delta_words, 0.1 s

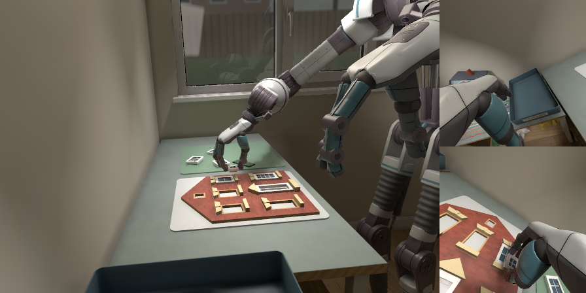R 31 348 1015, 1 100 1, -100 1 -4, 33, tips 21 31 153, 30 84 154, 5 85 155. L 198 119 375, -2 100 -1, 95 2 30, 119, tips 21 13 152, 30 -130 154, 6 -130 154. Base. Camera 418, -1 26 96, 100 5 0

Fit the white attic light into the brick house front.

R left 36 down 1 near 39 ccw 1 close 14t501513497i500491498m500495499 L right 0 tipaway 0 B500500500
